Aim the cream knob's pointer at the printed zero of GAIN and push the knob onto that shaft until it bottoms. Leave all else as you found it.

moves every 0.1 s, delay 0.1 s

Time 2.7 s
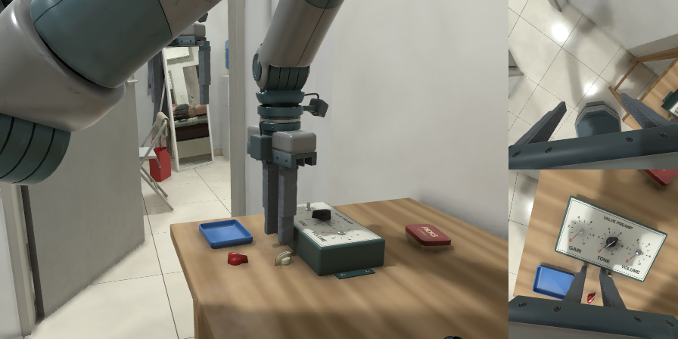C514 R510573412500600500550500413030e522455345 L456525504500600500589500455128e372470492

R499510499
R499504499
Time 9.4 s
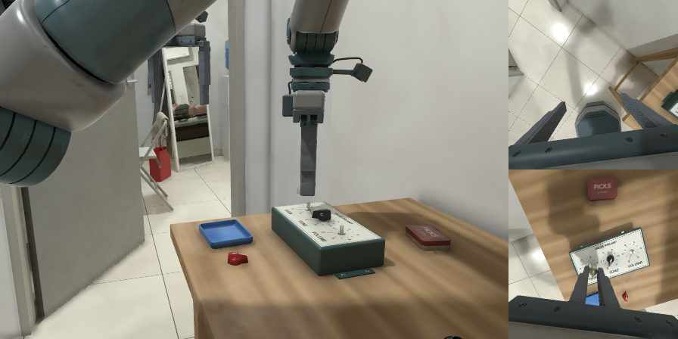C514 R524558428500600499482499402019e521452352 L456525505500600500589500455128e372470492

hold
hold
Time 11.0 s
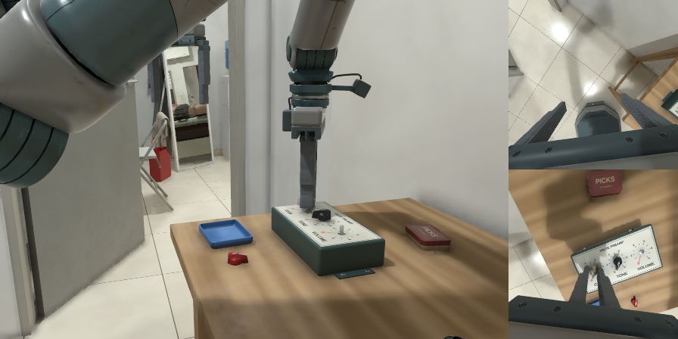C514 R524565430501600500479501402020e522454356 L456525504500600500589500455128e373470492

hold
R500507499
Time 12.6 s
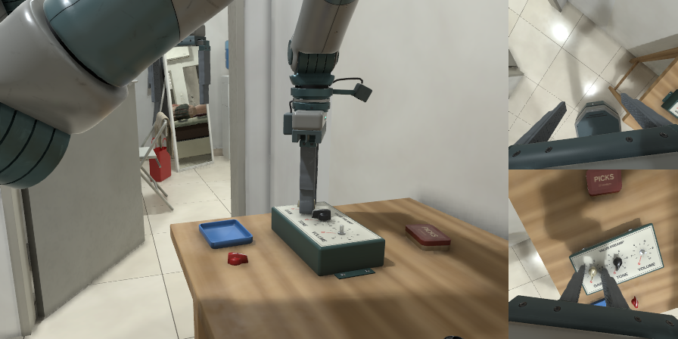C514 R524566430500600500478500402038e523455356 L456525504500600500589500455128e372470492

R499477500
R499462500
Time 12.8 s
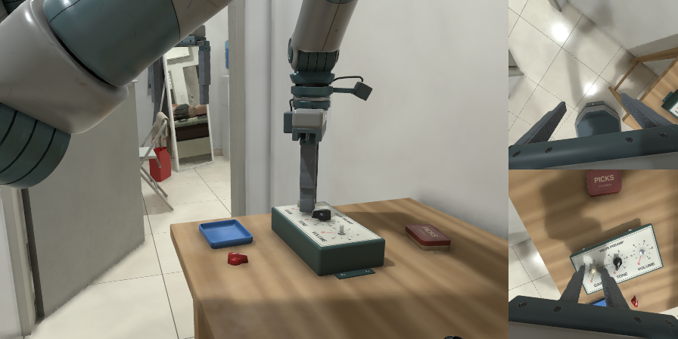C514 R524565430500600500478500402038e523455356 L456525504500600500589500455128e372470492

R499452499e497496484
R498450499e499498484
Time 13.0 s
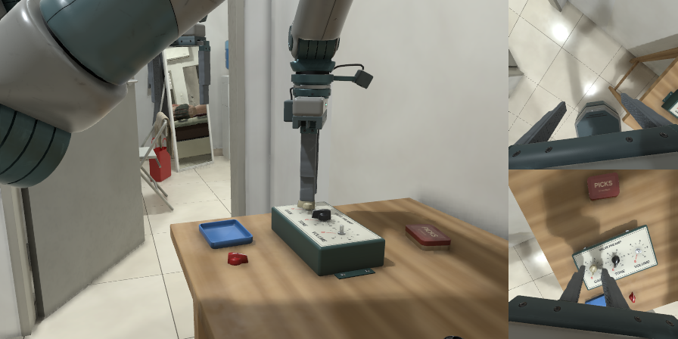C514 R524559430500600500478500402038e522453354 L456525504500600500589500455128e372470492

R499455499e498498487
R499469499e497497494
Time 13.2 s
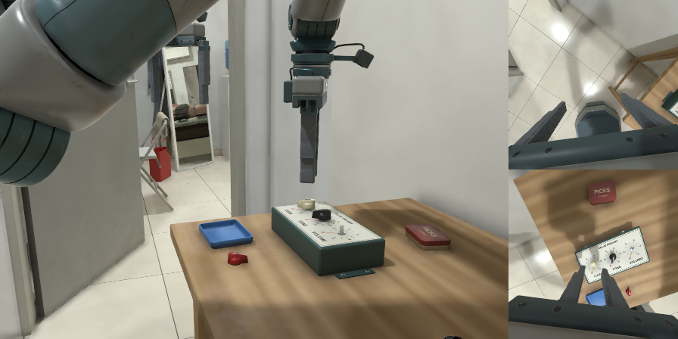C514 R524551430500600500478500402038e521453351 L456525504500600500589500455128e372470492

Re498498499
hold
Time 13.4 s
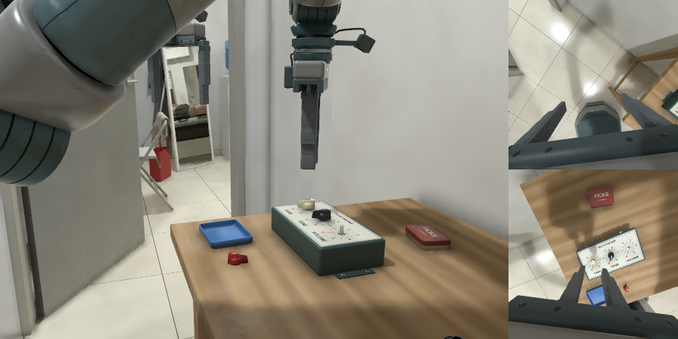C514 R524546430500600500478500402038e521452349 L456525504500600500589500455128e372470492

hold
hold
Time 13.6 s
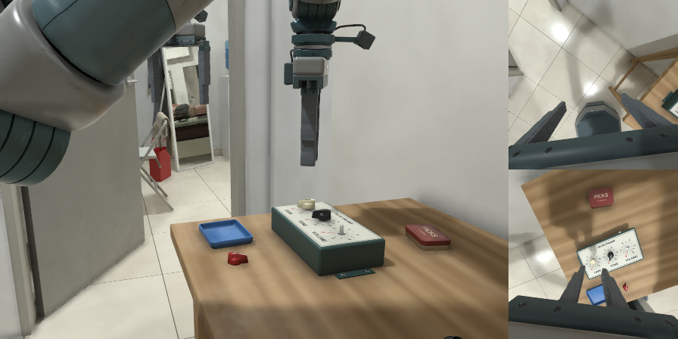C514 R524545430500600500478500402038e520452348 L456525504500600500589500455128e372470492

hold
hold
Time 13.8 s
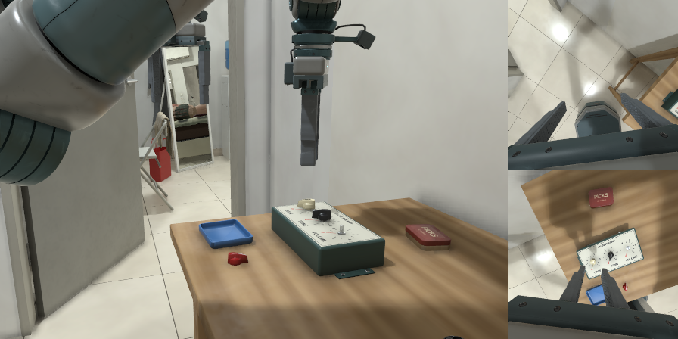C514 R524545430500600500478500402038e520452349 L456525504500600500589500455128e372470492

hold
hold
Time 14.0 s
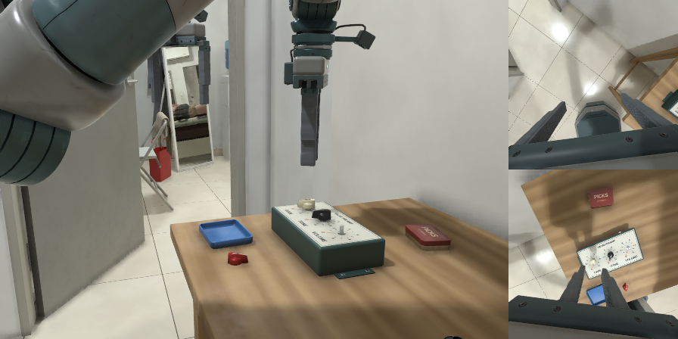C514 R524545430500600500478500402038e520452349 L456525504500600500589500455128e372470492

hold
hold
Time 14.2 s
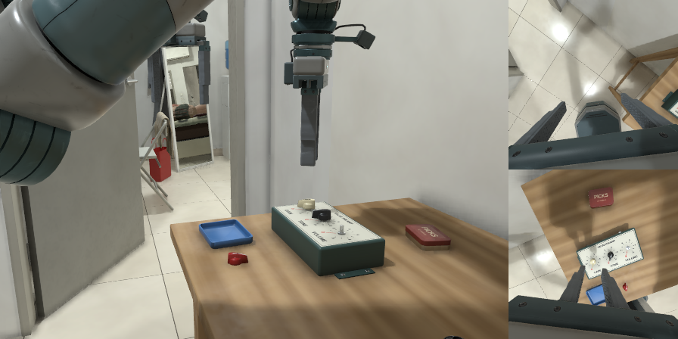C514 R524545430500600500478500402038e520452349 L456525504500600500589500455128e372470492

done
